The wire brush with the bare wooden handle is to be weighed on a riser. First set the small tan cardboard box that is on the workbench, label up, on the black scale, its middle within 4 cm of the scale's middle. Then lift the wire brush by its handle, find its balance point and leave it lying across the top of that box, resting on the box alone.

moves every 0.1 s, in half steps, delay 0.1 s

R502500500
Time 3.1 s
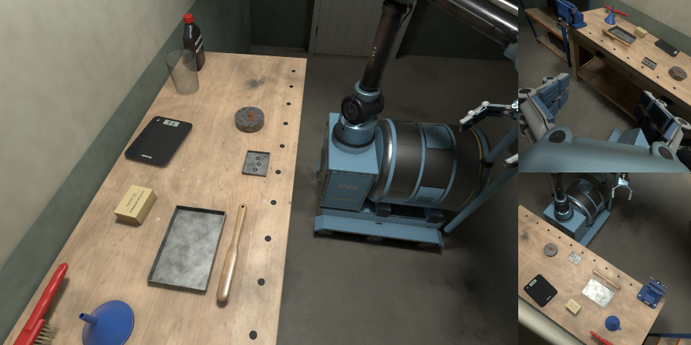C553 R628623363421555472465498594120

R487502498
R464504494500504500500
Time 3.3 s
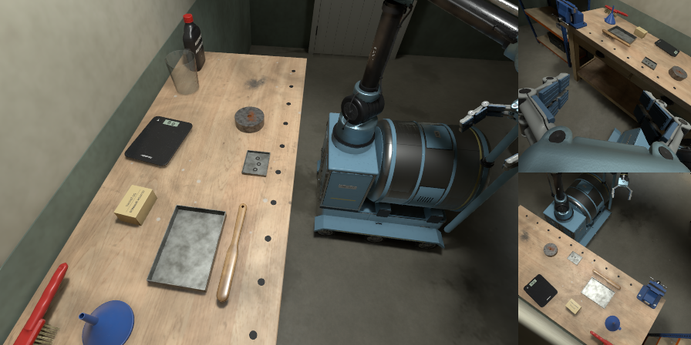C553 R627624363422555472465498594120

R437508491500506500500
R417512489500506500500
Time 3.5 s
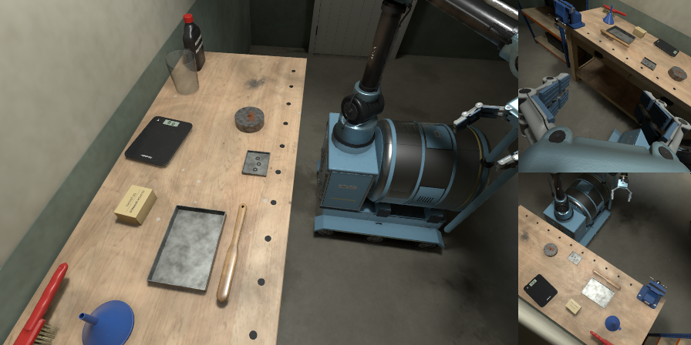C553 R620625362421555474467498594120

R402514487500508500500
R398514486498508500500
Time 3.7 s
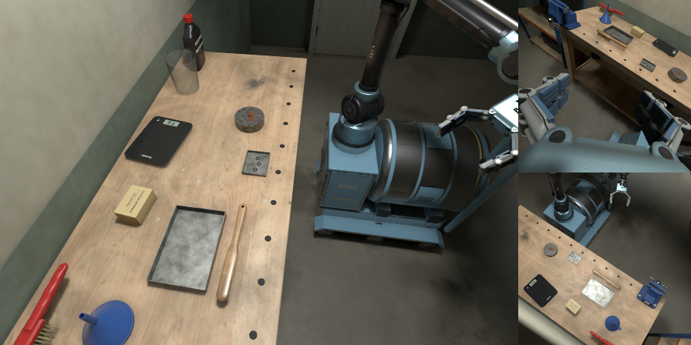C553 R609626360420556476470498595120

R396514486498508502500
R396514488500508502500
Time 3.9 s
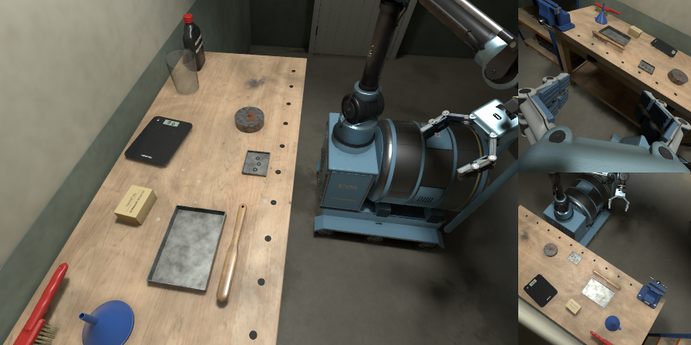C553 R597628359420555478473498596120

R396514486500508500500
R396514486500508500500
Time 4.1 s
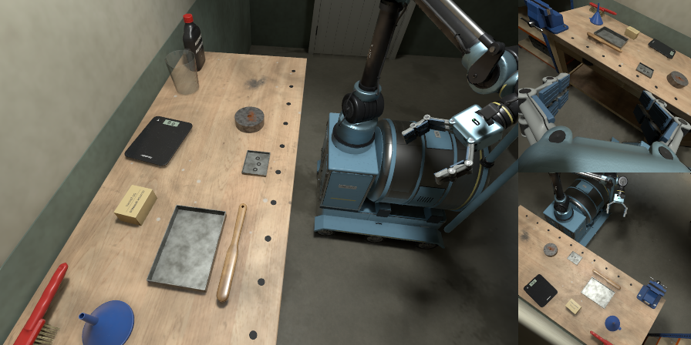C553 R586630357419556481476498597120

R396514486498508502500
R396514486498508502500
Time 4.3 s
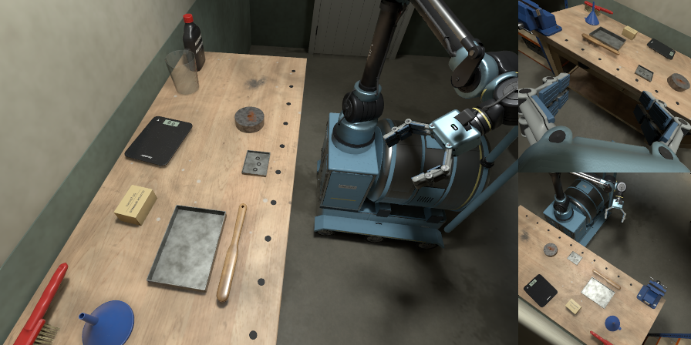C553 R574631356418555483479498598120

R396514486500508500500
R397514484500508500500
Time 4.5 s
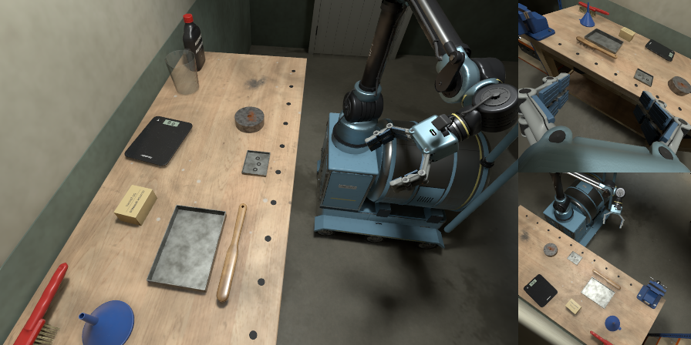C553 R562633354418556486482498598120

R396512485498508502500
R396512486498508502500
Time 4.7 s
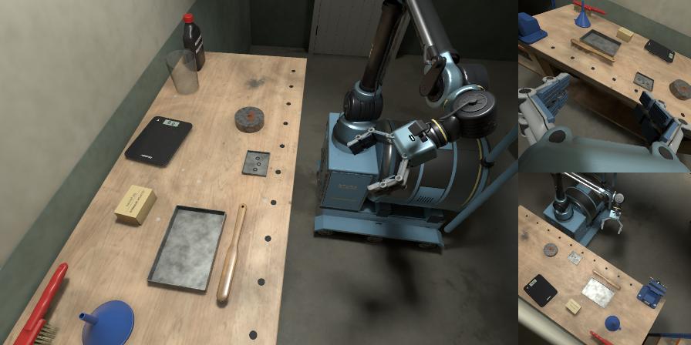C553 R548635352417555489486499599120

R396514486500508502500
R396514486500508502500
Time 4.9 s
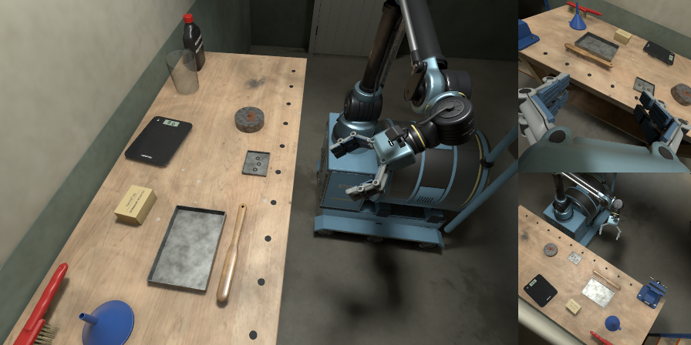C553 R539636351417555491488498599120

R396514486498508500500
R394514489498508500500
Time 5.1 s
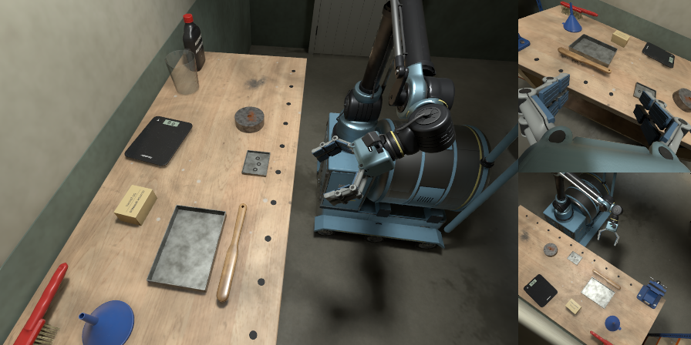C553 R527638350417555493491499600120

R395514491500508502500
R395514495500508502500
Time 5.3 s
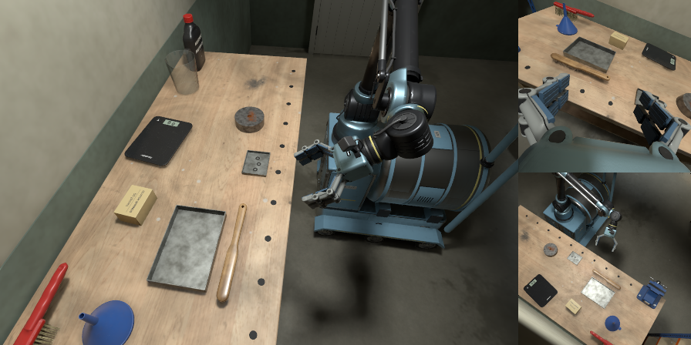C553 R513640349417555497495499600120

R396512497500510500500
R394512499500510500500
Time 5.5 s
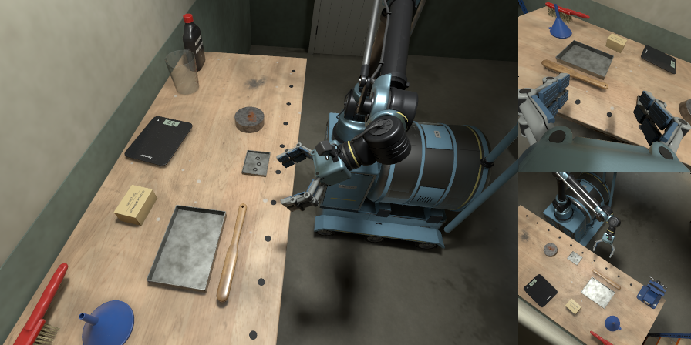C553 R501642349417556500499499600120

R394514501498510502500
R395514503498510502500
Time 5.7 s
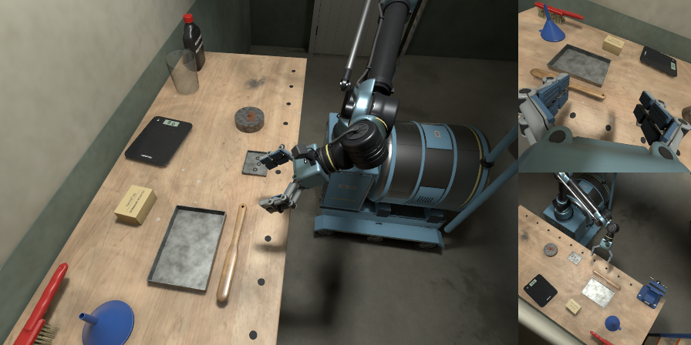C553 R492643349417555502502499600120

R395512503500510502500
R393512505500510500500
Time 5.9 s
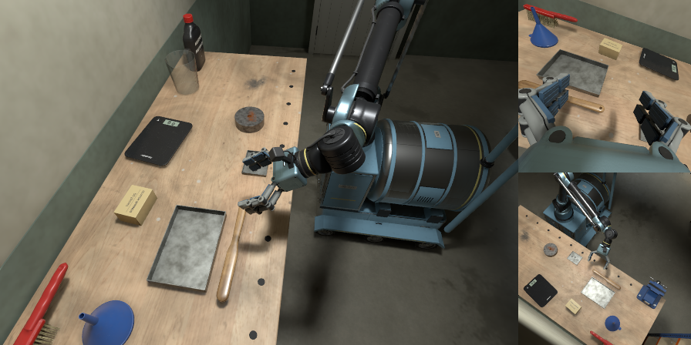C553 R478645349417555506507499600120

R393514505500510500500
R393514505500508502500
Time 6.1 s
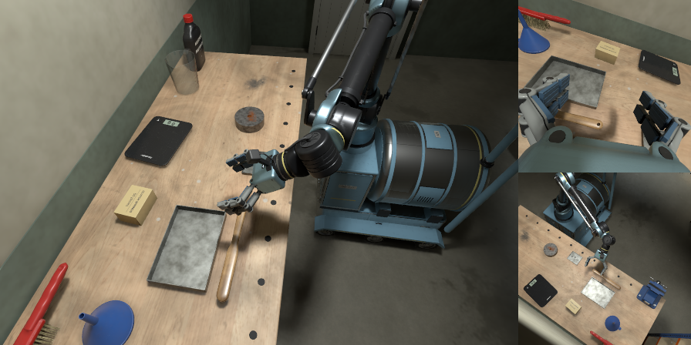C553 R469647350417556508509499600120

R395512505498508502500
R395512505498510502500
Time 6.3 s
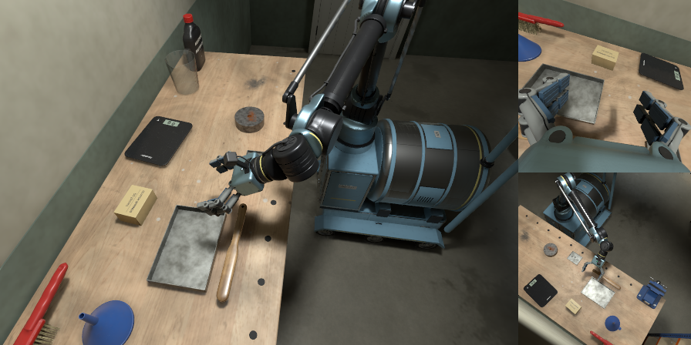C553 R457648351417555511512500599120

R393514503500510502500
R393514503500510500500
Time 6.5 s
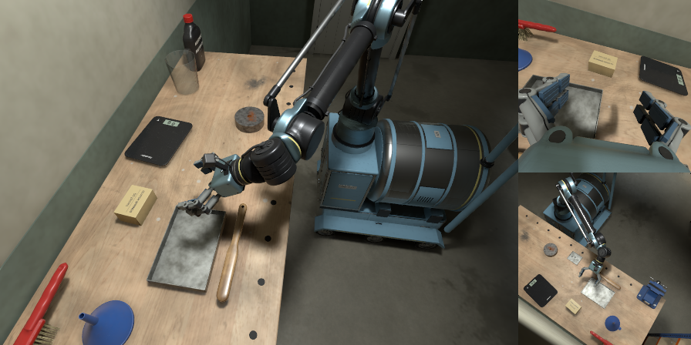C553 R445650351418555514516499599120

R395514505500510500500
R399516504500508502500
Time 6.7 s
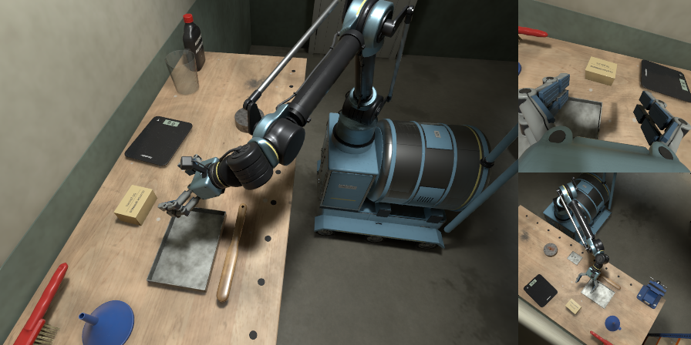C553 R434652352419556517520499598120

R409516504498506502500
R421514504498506502500
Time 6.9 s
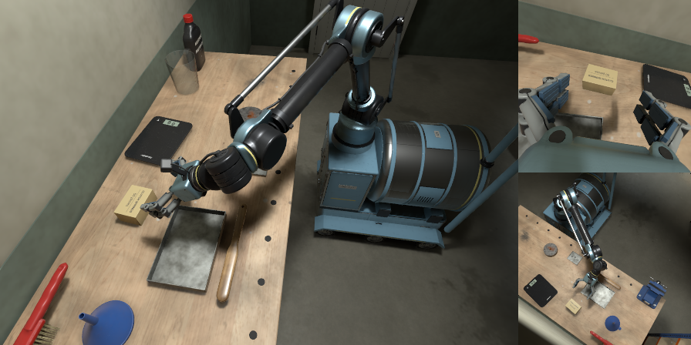C553 R423654353419556519523500597120

R439514501500504502500
R455514500
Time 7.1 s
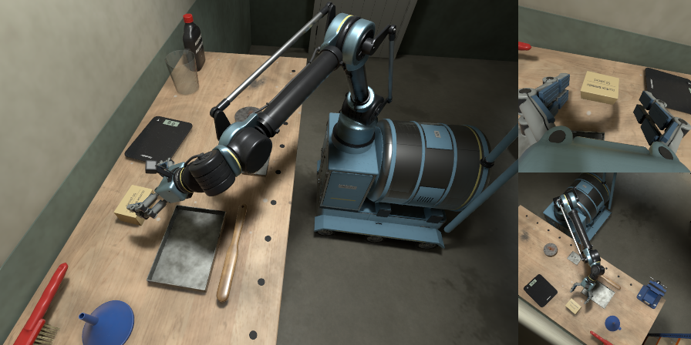C553 R416656353419555521525500597120

R475508498
R490504500
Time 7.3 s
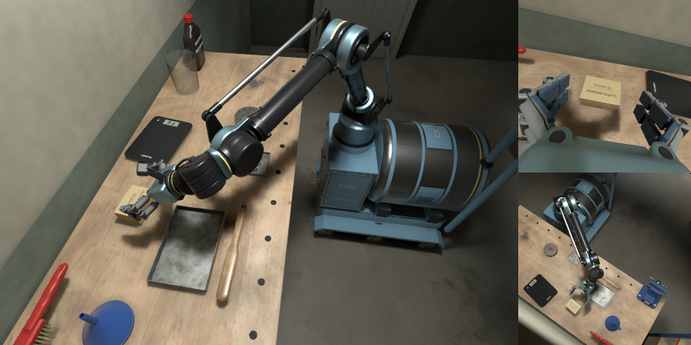C553 R413657353419555521525500597120

hold
hold
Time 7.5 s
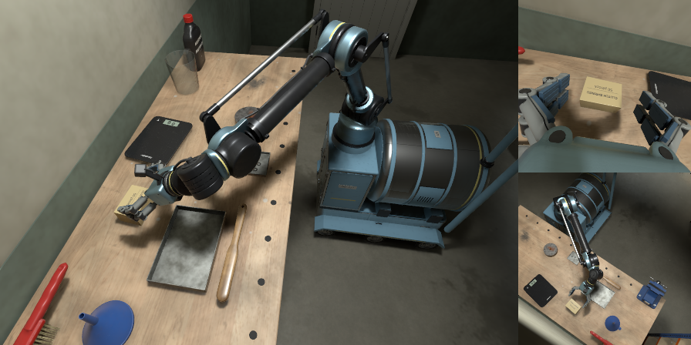C553 R412657353419555521525500597120

R504496499
hold
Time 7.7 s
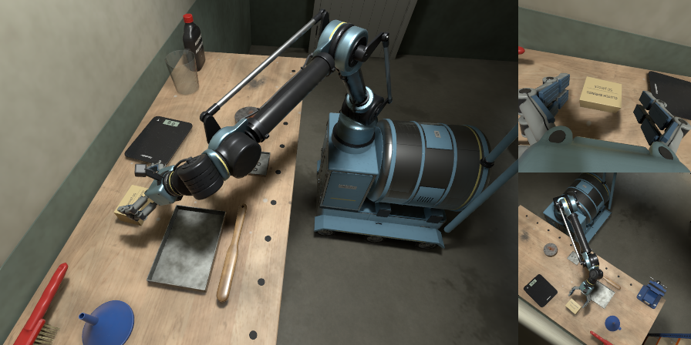C553 R412657353419555521525500597120

hold
R504494499
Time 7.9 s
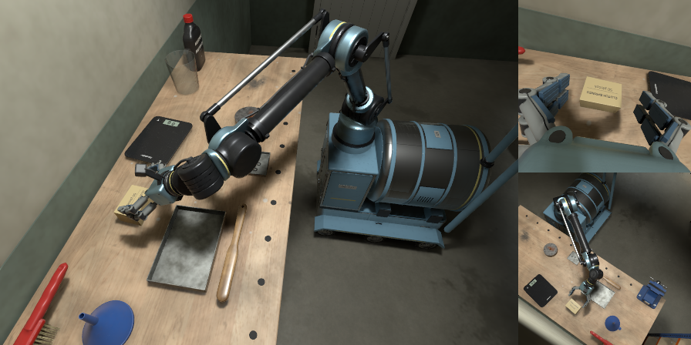C553 R412657353419555521525500597120

hold
R504496499
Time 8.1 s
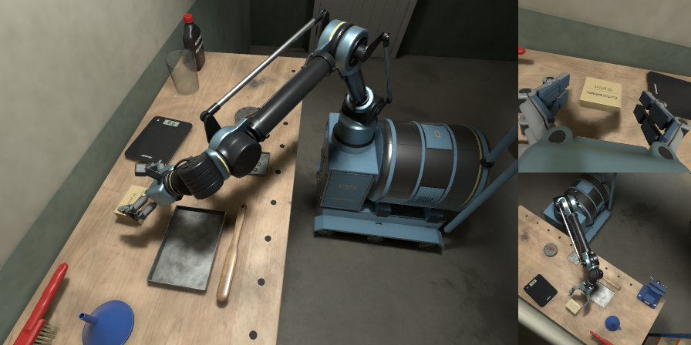C553 R413656353419555521525500597120

hold
hold
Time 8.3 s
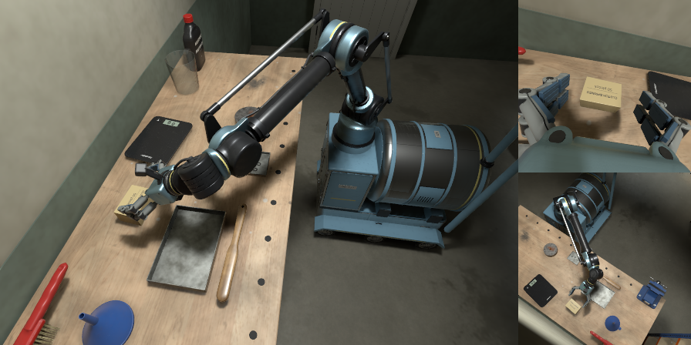C553 R413657353419555521525500597120

R494514503500502500500
R485534505
